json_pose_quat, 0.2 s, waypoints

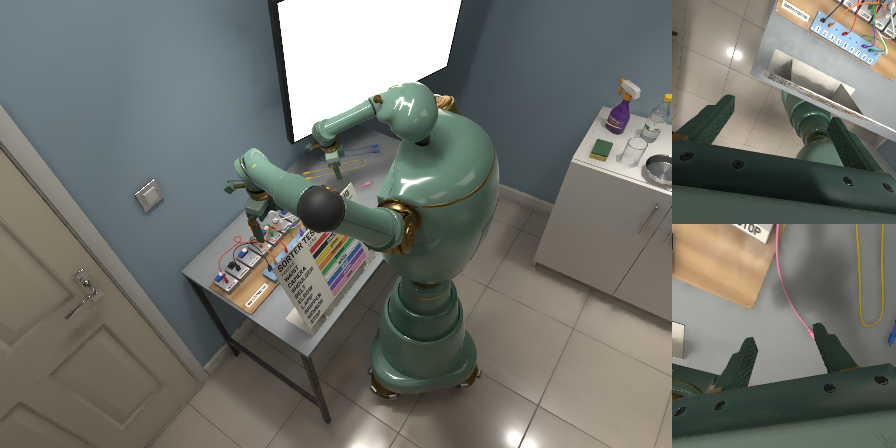R 451 -276 155, -15 -7 -99, 46 -89 -1, 66. L 378 287 500, 0 0 -100, 0 -100 0, 110. Base. Camera -207 951 1487, 32 -56 -77, -91 -39 -10
{"right": {"position": [0.451, -0.276, 0.155], "rotation": [0.016, 0.968, 0.238, -0.079], "gripper": 0.066}, "left": {"position": [0.378, 0.287, 0.500], "rotation": [0.001, -1.000, 0.000, 0.001], "gripper": 0.110}, "base": [0.000, 0.000, 0.000]}

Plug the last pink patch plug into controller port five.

{"right": {"position": [0.429, -0.302, 0.136], "rotation": [0.062, 0.930, 0.299, -0.203]}, "left": {"position": [0.378, 0.288, 0.500]}}
